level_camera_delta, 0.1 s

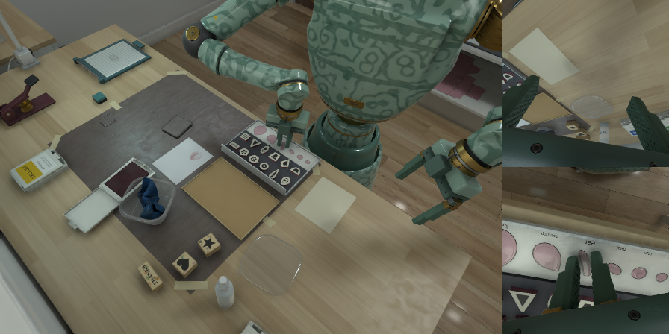R 113 737 651, 0 100 -1, 96 0 -28, 14. L 344 577 366, -41 91 -2, 5 0 -100, 100. Base. Camera 753, 2 80 60, 100 -2 0

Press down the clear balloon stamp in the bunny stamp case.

R498500500500500500500 L500500500 B500500500
